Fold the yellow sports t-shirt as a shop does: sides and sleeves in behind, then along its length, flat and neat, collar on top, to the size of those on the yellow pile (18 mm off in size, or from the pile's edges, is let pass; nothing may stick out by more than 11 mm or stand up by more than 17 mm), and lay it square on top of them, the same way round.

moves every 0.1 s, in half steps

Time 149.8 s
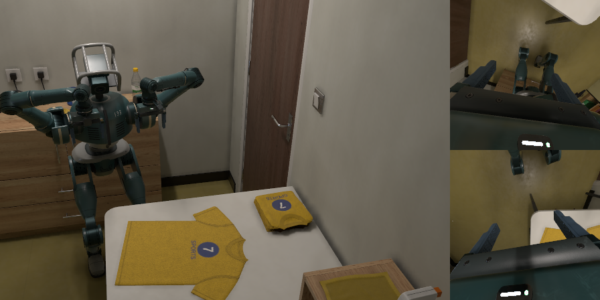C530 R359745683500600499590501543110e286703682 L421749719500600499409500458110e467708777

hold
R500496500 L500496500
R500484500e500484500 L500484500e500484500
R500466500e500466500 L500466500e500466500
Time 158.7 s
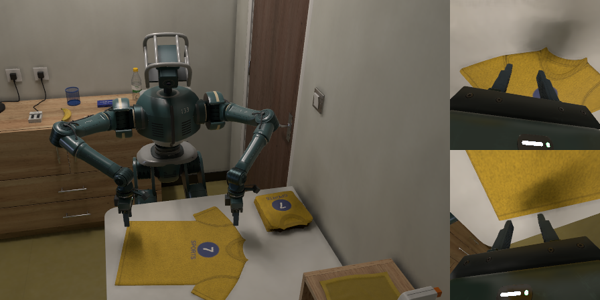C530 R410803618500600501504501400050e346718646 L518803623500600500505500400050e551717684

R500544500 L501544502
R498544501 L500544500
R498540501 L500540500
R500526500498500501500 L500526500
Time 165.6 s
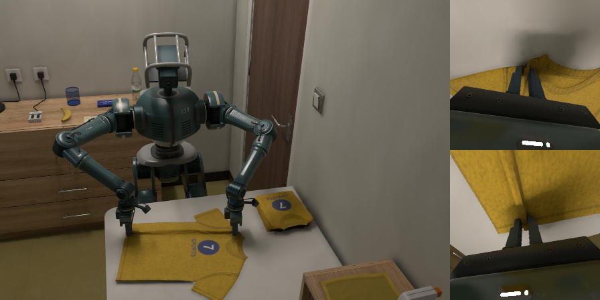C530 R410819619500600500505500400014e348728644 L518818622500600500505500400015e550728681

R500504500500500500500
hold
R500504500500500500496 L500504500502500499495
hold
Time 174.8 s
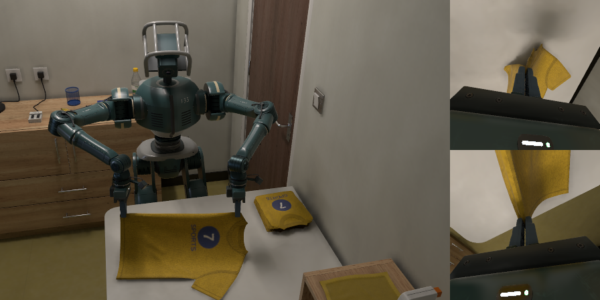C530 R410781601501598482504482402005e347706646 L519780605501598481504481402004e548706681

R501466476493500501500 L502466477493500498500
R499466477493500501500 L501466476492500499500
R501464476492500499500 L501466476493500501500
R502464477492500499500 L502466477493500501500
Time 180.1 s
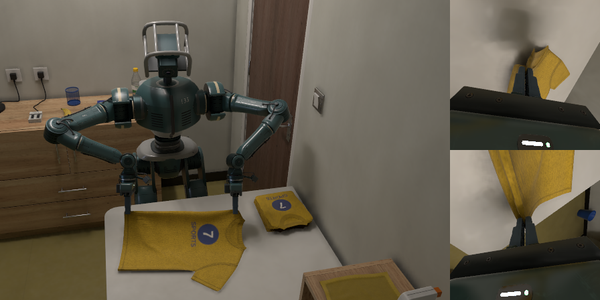C530 R409796623502590456504456410005e339716650 L518796628502590457504457410004e564712699

R499526530494500500500 L498526528494502500500e517536523
R498532538494500500500 L498532535492500499500
R497532537 L498530535
R498530535497500500500 L498528535496500498500
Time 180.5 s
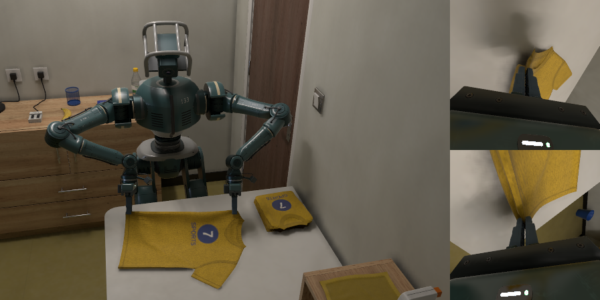C530 R409802630502588453504453412005e340721649 L517802634502588453504453412004e567719703

R499530533496500501500 L500528534497500500500
R500530534 L499530533497500500500
R499528533497500500500e498540504 L499528533497500500500
R497526531497500500500e498542507 L497526531496500501500
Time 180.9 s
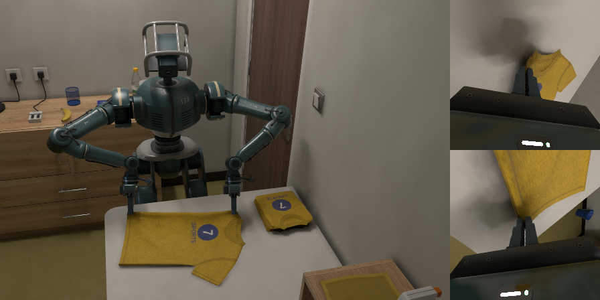C530 R409808637502587451504451413005e341727648 L517808641502587451504451413004e569723707

R496524529497500500500e504532502 L497524531e508530528
R499520527 L499522527499500498500e507532523
R501518526 L499518524e506518516
R499516524 L499516524
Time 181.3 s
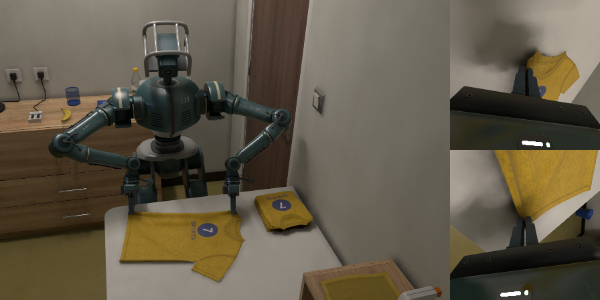C530 R408812643503587450504450414005e343733648 L517812647503586450504450414004e570729711

R498516523 L499516524
R501514523e530500483 L500514521
R500512518e545476467 L499510517
R498506507498500501500e535476473 L501506510
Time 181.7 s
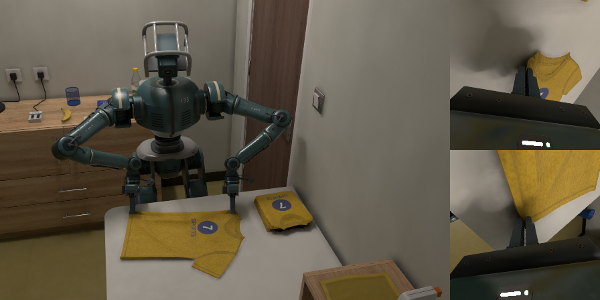C530 R408815647503587450504450413005e348733645 L516815651503586450504450414004e571730713

R497502503
hold
hold
L500500500
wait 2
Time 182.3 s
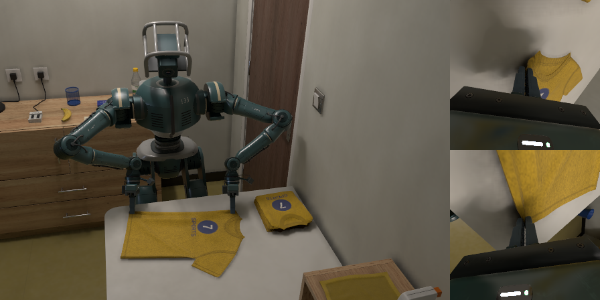C530 R408816648502586450504450414005e350731644 L516816652503586450504450414004e571731713

R500500500502500499505 L500500500501502502510
R500500500503500500514e487502506 L500500500501502502515
R500498500e486508509 L501498502503500500500
R500498500503500500510e486510512 L500498503503500500524
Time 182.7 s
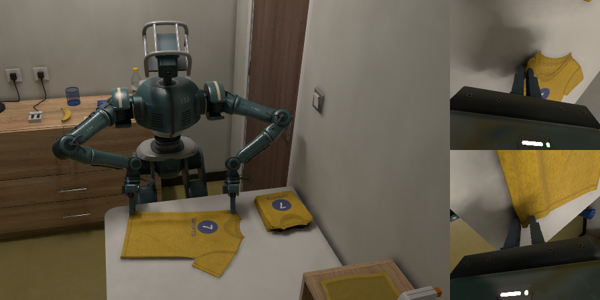C530 R408816648502587451504451413019e348732645 L517815652502587451504451413006e571730714

R501496502e486506509 L498498501
R501496502503500500510e486506509 L498496501503500500523
R500496503e488506507
R500496503503500500503e488504507 L498496501503500500507
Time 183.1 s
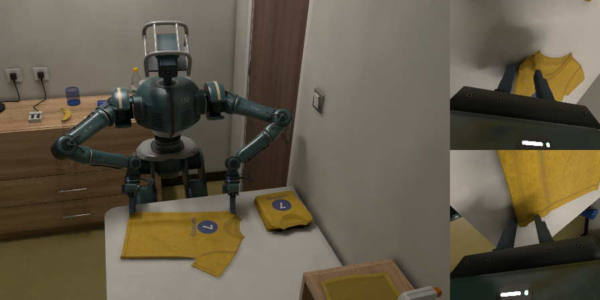C530 R408815648502588453504453412039e345734647 L516815652502588453504453412040e571729713

R500492503508500501500 L500494503508500501500
R501490504513500500500 L501490504513500500500
R500486506516500500500 L501486507516498500500
R499484508516500500505 L499484508516498500504
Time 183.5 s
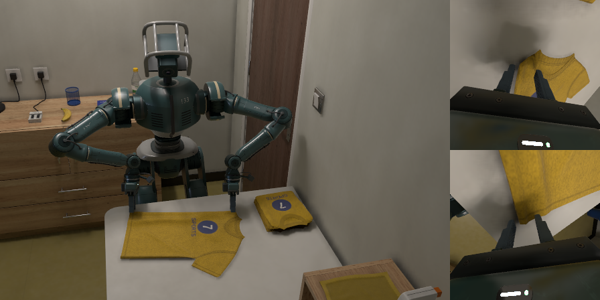C530 R408812649502592461504461408043e343731648 L516812654502592461504461408043e571727712

R501482507516502500500 L500482506517500501500
R501480504517502501500 L500480503517500501500
R502480499517500501500 L499480498516500500500
R500480494518500500500 L498480494517500501503
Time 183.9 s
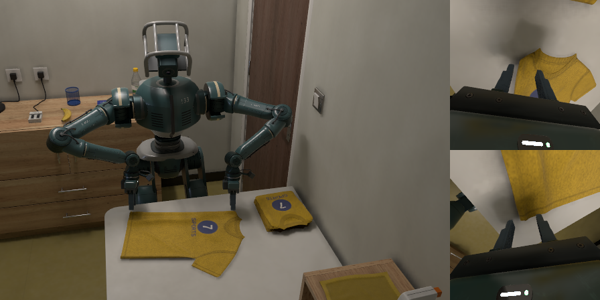C530 R408808650501596473504473404044e341726649 L516808654501596472504472404047e570723710

R500478487518500500500 L498478488517500501500e491476474
R501476483518500500504 L496476483517500501500
R502474477517500501500 L495474478518500500500
R501472473516500500506 L495472473518500500503
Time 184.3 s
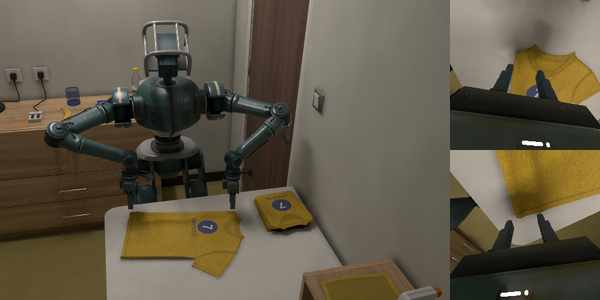C530 R408803646500599485504485401050e339720650 L515803650500599485504485401050e567718704

R500470469518500500500 L493470467517500501500
R501472467517500499500 L493472467516500500500
R503482479510500499500 L496482480510500499500
hold
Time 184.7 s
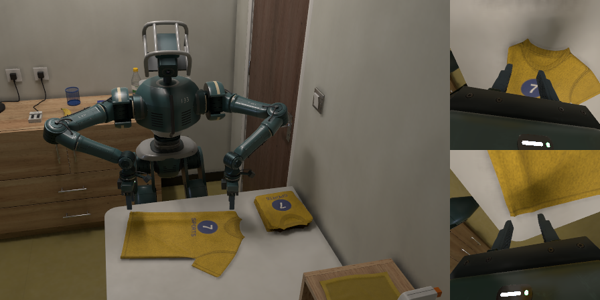C530 R408798641500600495504495400050e338717650 L514798645500600495504495400050e564715697

L500500500
hold
B501499499
B506496489
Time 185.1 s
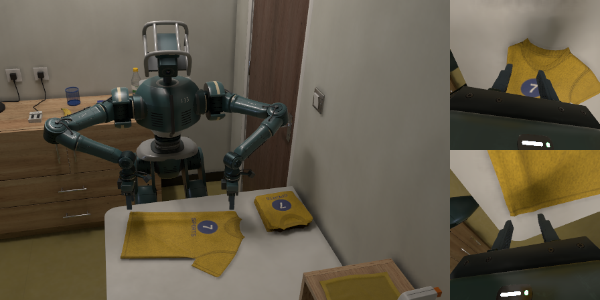C530 R408798641500600495504495400050e338717650 L514799644500600494504494400050e563715697

B516490472
B524485457
B527484454
B522487462
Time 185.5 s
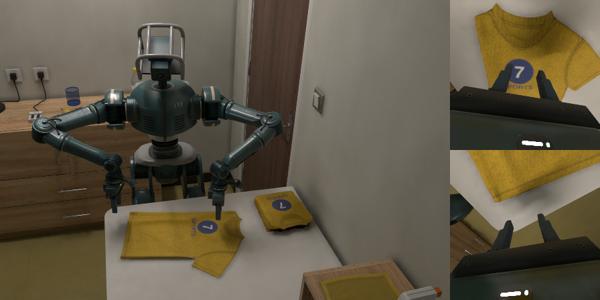C530 R395799635500600495494495400050e327717652 L501799628500600494493494400050e555715675

B512493480
hold
hold
hold
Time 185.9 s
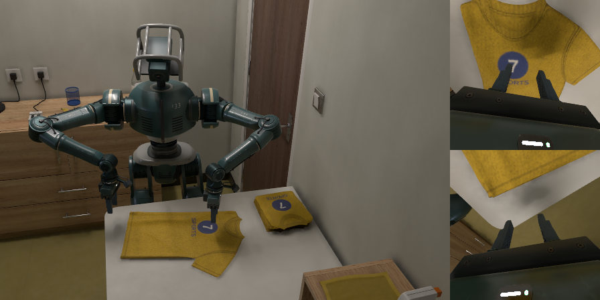C530 R391798634500600495490495401050e323717652 L496799623499600494490494401050e552715667

hold
hold
hold
R511508483500498500500 L514508491500498500500
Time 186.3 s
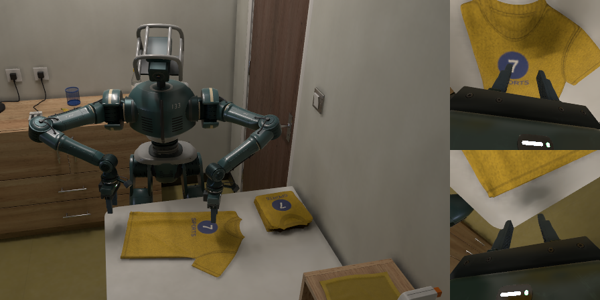C530 R391798633500600495491495401050e323717653 L496799623499600494490494401050e552715667

R521516466502496499500 L526516484503496500500
R528520458503494500500 L532520479503494500500
R526520460503494500500 L530520480503494500500
R526520460502494499500 L530520480502494499500
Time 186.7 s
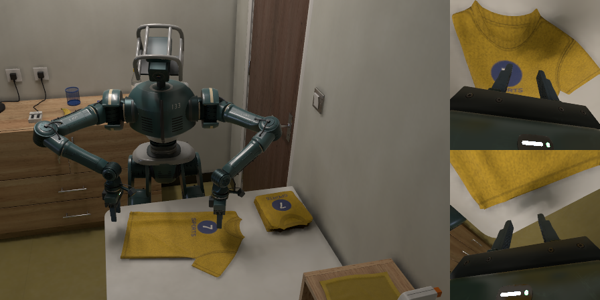C530 R396803625500600496495496400050e329718646 L503803618499600496494496400050e553717668

R526520460502494499500 L530520480502494499500
R526518460500494500500 L530518480502494499500
R526518460501494502500 L530518480503494500500
R526520460503496500500 L529518478
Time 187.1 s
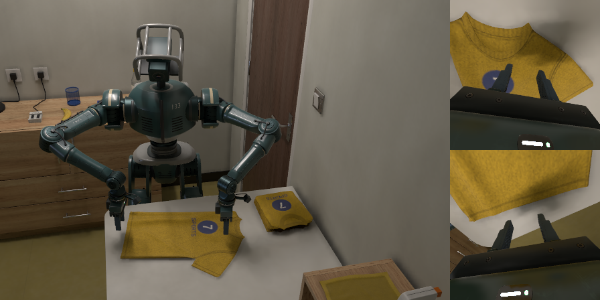C530 R402807616499600498499498400050e337721641 L509807614500600498499498400050e552719667

R526518460502496499500 L529520478500496500500
R526518460502494499500e537508479 L530520480502494499500
R526518460502494499500 L530518480503494500500
R525520458500494500500 L530518480503494500500
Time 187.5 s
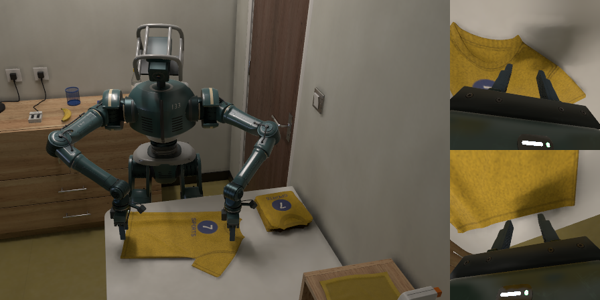C530 R408811607500600500503500400050e345723636 L515811609500600500502500400050e552722667

R523518462500496500500 L529518481502494499500
R516510476500498500500 L518510487
R506504492 L506504495
hold
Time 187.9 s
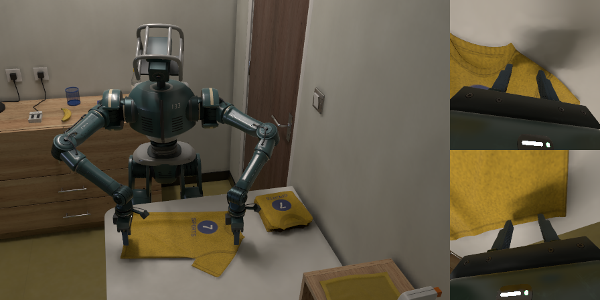C530 R411813603500600500504500400050e350726634 L518813607500600500504500400050e551724666

hold
R497510500 L500510500
R497520500 L500520500
R498524501 L498522501
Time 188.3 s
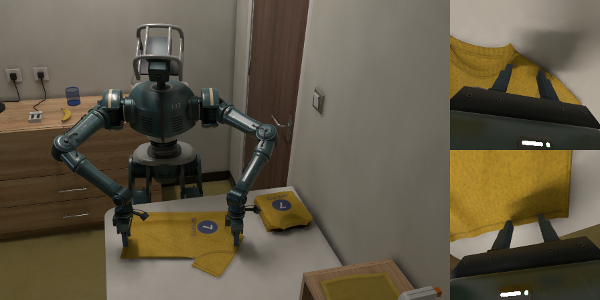C530 R410816603500600500504500400050e350727634 L518816607500600500504500400050e550725665

R500520500502498499500 L500518500
R502514499 L500514500
R502510499500500500500 L500510500
R501508502 L500508500
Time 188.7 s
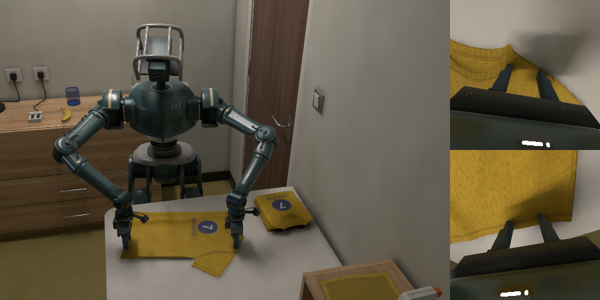C530 R410818603500600500505500400050e351729634 L518818607500600500505500400050e549726665

R500506500 L500506500
hold
L500506500
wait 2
R500504503500500500495 L500506503500500500496
R500504503500500500490 L500506503500500500492
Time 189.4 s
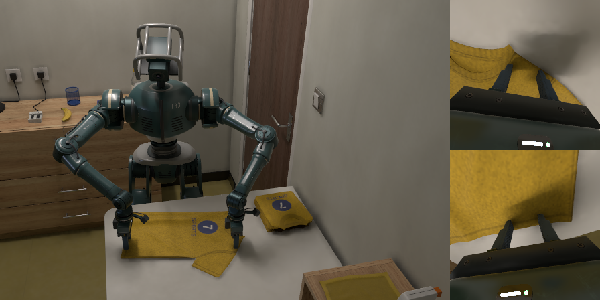C530 R410819603500600500505500400050e351729634 L518818607500600500504500400049e550727665

R501504504501500502490 L501506504
R500504503 L501506504501500502497
R500504506 L500506506
R500504506502500499495 L500506506500500500496
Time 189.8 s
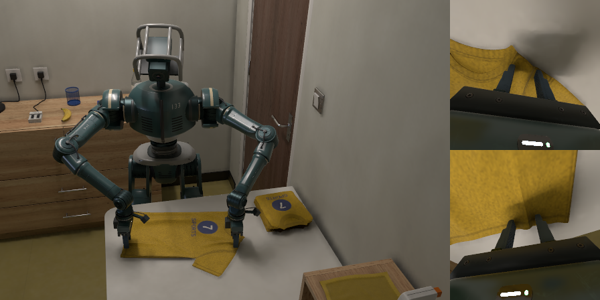C530 R410819604500600500505500400040e351729634 L518818608500600500504500400040e550727665

R500504506
R498504504500500500496 L501506504500500500496
R500504506 L500506506
R500504506500500500497 L500506506502498499496
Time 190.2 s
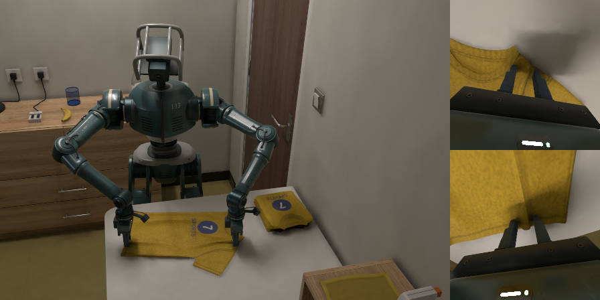C530 R410819604500600499505499400032e351729634 L518818608500600499504499400033e550726666

L501506507
R498504504503500500496 L501506504500500500496
R498504507 L500506506
R498506504500500500496 L500506506501500502496
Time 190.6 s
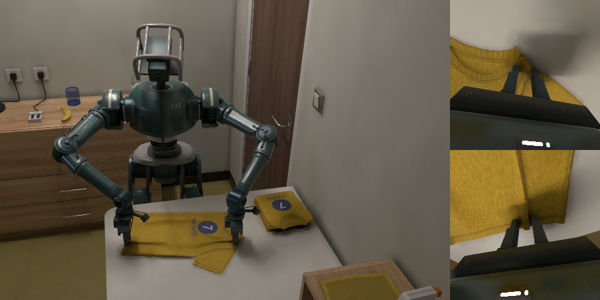C530 R410819605500600500505500400026e351729634 L518818609500600499505499400026e551726666

R500504506
R498504504501502502496 L501506504500500500497
R498506504 L500506506
R498504504500500500496 L500506506502500499496
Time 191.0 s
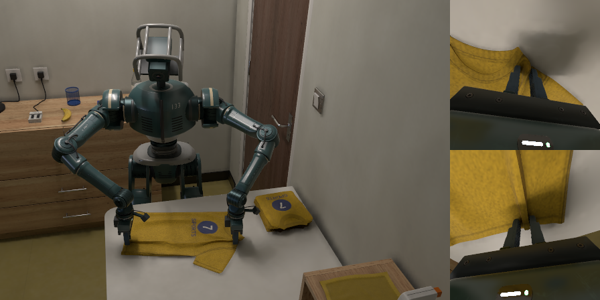C530 R410819606500600500504500400020e350729634 L518818610500600499505499400020e551726666

R498504507 L501506507
R498506504502500499496 L500506506500500500496
R498504504 L501506507
R498504504501500502497 L500506506500500500496
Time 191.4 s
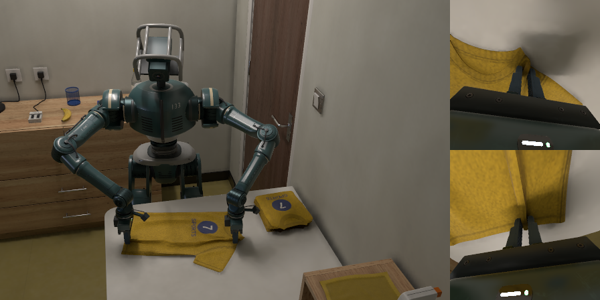C530 R410819607501600500505500400013e350729635 L518818610500600499505499400013e552726667

R497504505 L500506506503500500500
R498504507501500502497 L501506504503500500497
L501506507
R498504504500500500497
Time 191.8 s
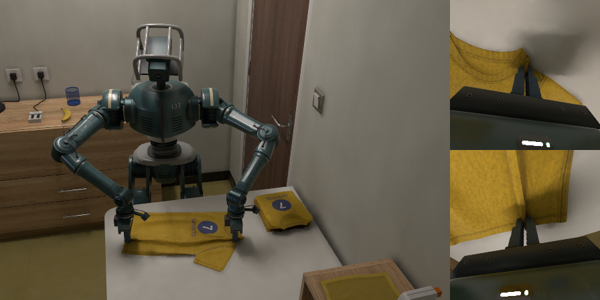C530 R410819607500600500505500400007e350729634 L518818611500600500505500400005e552726667

R500504506 L501506507
R498506507
L501506507
R498504507 L501506507
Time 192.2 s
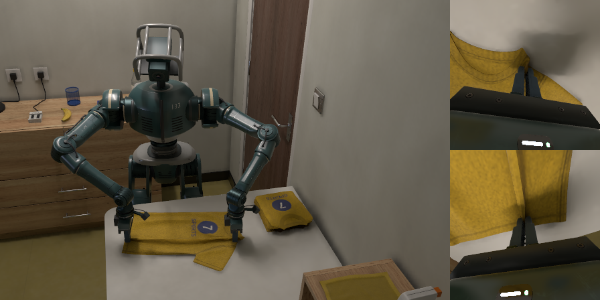C530 R410819608500600499505499400004e349728635 L518818611500600499505499400005e552726667

R498504507503500500490 L501506507
hold
hold
hold
hold
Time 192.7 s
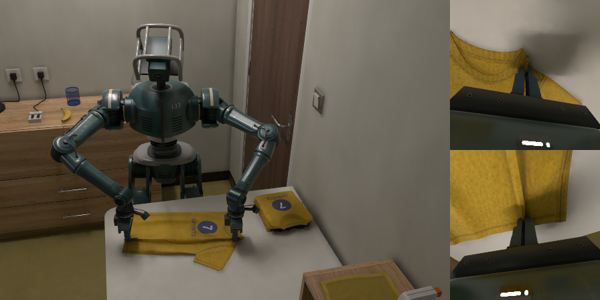C530 R410819608500600500505500400004e349728635 L518818612500600499505499400005e552726668

R498496507 L501496510
R498486513504502502500 L502486514504502499500e505486506
R499478514506502500500 L502480514504502499500e505482503
R500476513e493482501 L500476513504500499500
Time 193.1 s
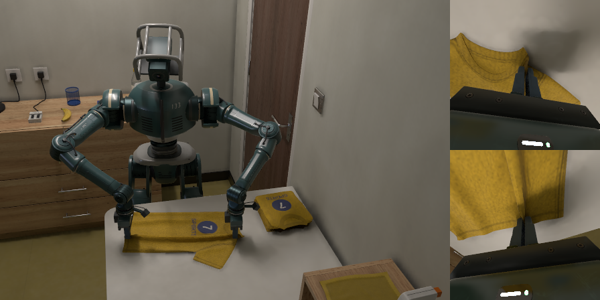C530 R410816610500600502504502400004e348727635 L518816614500600502504502400005e553723668

R499478511504500502500e497486500 L500478513506500500500
R501472510504500502500e496482501 L501474510504500502500
R499478514506500500500 L502480514506500500500
R499478511 L502478512
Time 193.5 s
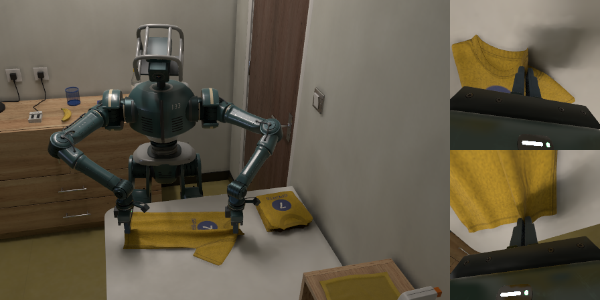C530 R410810613499600505504505400004e347724635 L518810617500600505504505400005e554721670

R500486506503500500500 L500486506
L500496503502500499500
hold
hold
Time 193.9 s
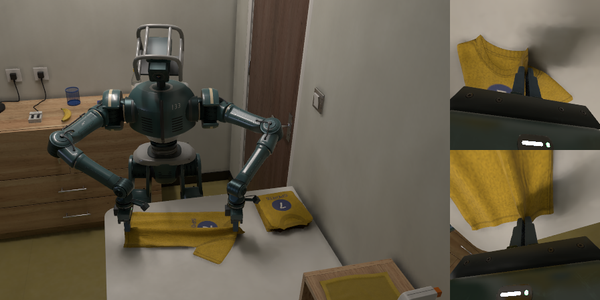C530 R410809613499600506504506400004e347723635 L518809618500600506504506400005e555720670

hold
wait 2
R501484510 L499484508501500502500
R500468521503500500500 L498468520504500502500
R498460525504500499500 L498460525
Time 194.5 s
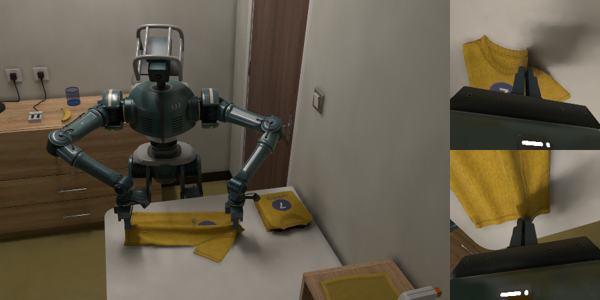C530 R410806615499600507504507400004e345721636 L518806619500600507504507400005e556719672

R499462527506500500500 L498462525504500499500
R499464527506500500500 L501464526506498500500
R499464527504500499500 L499464527
R500466528504500499500 L498464528504500502500
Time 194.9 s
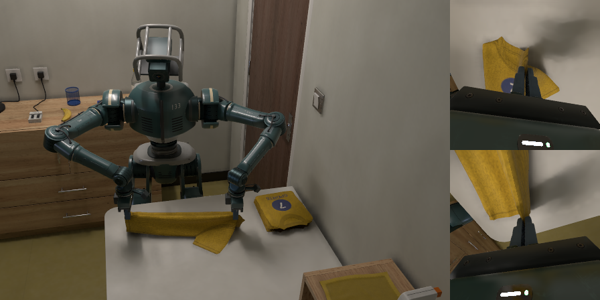C530 R409798621500600510504510401004e342718638 L518798625499600509505510401005e559715677

R499466530506500500500 L496466529506500500500
R499466530506500500500 L499468530506500500500
R499466530506500500500 L499466530506500500500
R500468534506500500500 L499466533507500499500
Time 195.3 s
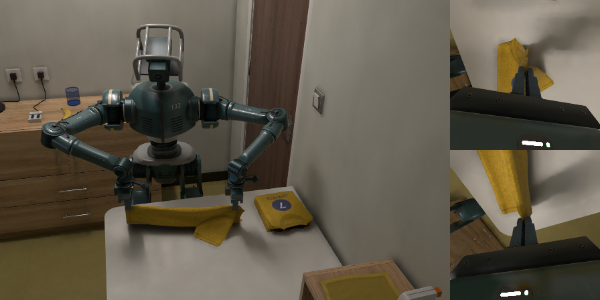C530 R409792627500599513504513401004e340715639 L518792631499599513504513401005e561713681

R498468535507500499500e491478508 L498468535508500501500
R498468535507500499500e491480508 L498470535507500502500
R498470535507500502500 L497470534506500500500
R499472533507500502500 L497472534507500499500
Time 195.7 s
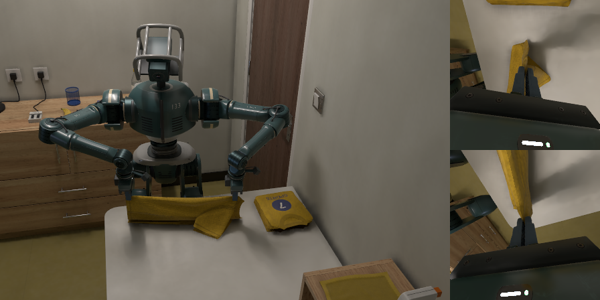C530 R409784635499598518504518402004e338711641 L517784639499598517504518402005e564711686

R500474531507500499500 L499474533507500499500
R499476530 L499474530506500500500
R499476530504500502500 L498476528
R500476528504500502500 L498478528504500502500
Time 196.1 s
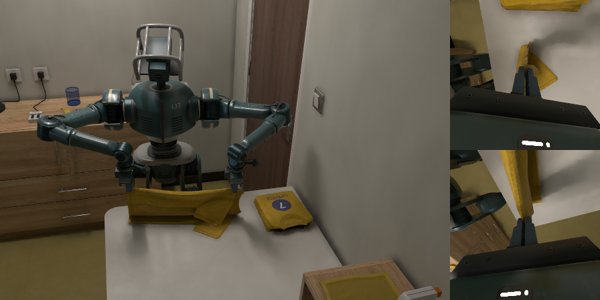C530 R408779642499598521504521402004e336709642 L517778645499598521504521402005e565711690

R500478528506500500500 L499478527506500500500
R498480525504500499500 L499480527
R498482525504500499500 L498482525503500500500
R499482524506500500500 L499482524504500502500
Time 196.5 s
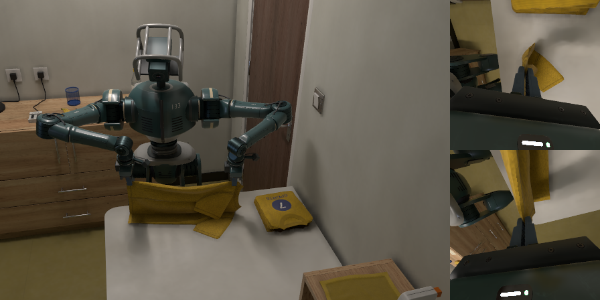C530 R408774647499597524504524403004e335707643 L516774651499597524504524403005e567711694

R499484524 L500484521506500500500
R499490514 L499490514
hold
R500500500
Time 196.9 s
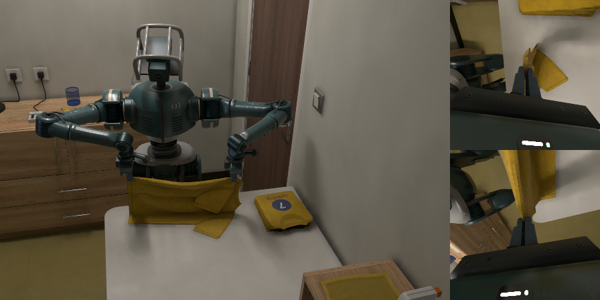C530 R408772650499597526504526403004e335707643 L516772654498597526504526403005e567710696

hold
hold
hold
hold
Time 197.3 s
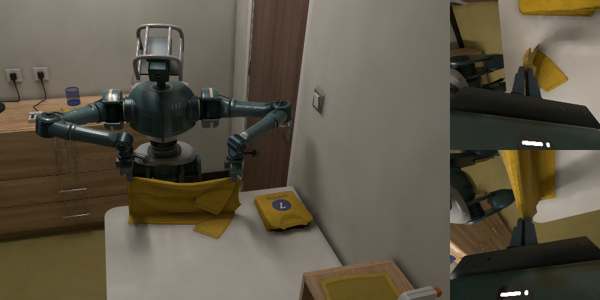C530 R408772650499597526504526403004e335707643 L516772654498597526504526404005e567710695

hold
hold
hold
hold
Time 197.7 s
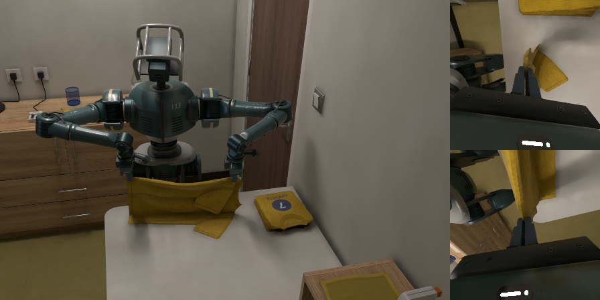C530 R408772650499597526504526403004e335707643 L516772654498597526504526404005e567710695

hold
hold
R501508504503500500500 L501508504503500500500
R502516509506498500500 L502518509504500499500
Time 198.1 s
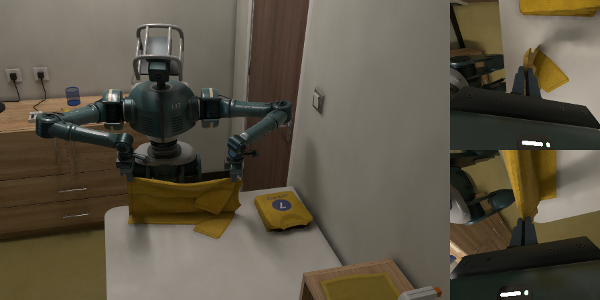C530 R408773651499596527504527404004e335707643 L516773655498596527504527404005e567711695

R501522507508498501500 L501522507507500499500
R500522503508500501500 L500522503507500499500
R499524496507500499500 L500522494507500499500
R500524487507500499500e506508495 L500524487506500500500e491496476
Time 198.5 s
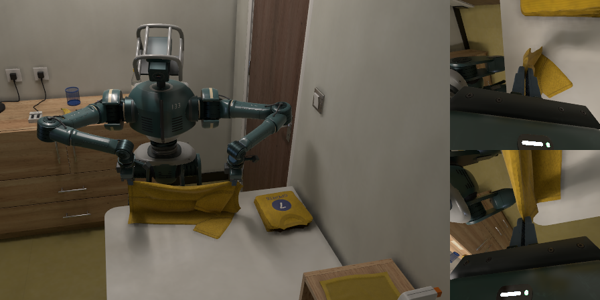C530 R408777651499595532505532405004e336710642 L517777655499595532504532405005e566712693

R501526476506500500500 L499526477506500500500
R501526470506500500500 L501526470506500500500
R501526467506500500500 L503526466506500500500
R501526467506500500500 L503526466506500500500
